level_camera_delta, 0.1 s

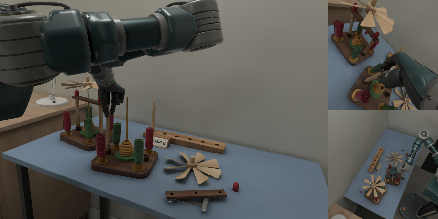R -187 260 820, 0 100 2, 17 -2 99, 8, tips 15 35 124, 24 57 125, 6 57 125, -10 43 56, -22 41 51. Base. Camera 1248, 2 28 96, 100 -6 0

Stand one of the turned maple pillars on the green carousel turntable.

R499509497499500500492t501513496i498493498m500495497r500500500l501499501 B500500500
